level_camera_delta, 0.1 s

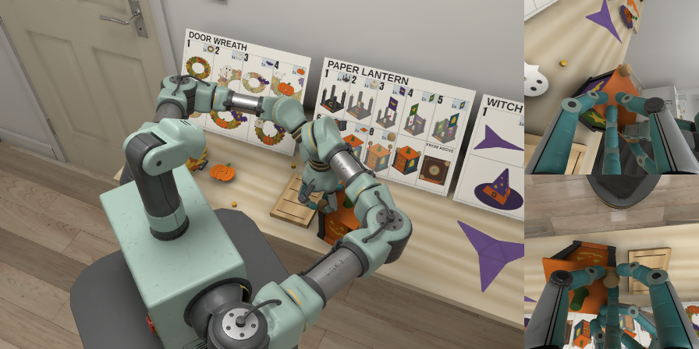R 53 1174 946, 0 100 0, -47 0 88, 24, tips 0 -20 145, 18 6 145, -17 13 145. L 114 1171 1013, 60 52 -61, 37 -85 -37, 13, tips 0 15 147, 13 -7 147, -12 -7 147. Base. Camera 1312, -6 74 67, 100 8 0

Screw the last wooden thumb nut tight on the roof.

R501500501500500500511t500494501i505506501m494501501 L500505500500500501510t500500500i504493502m498491502 B500500500
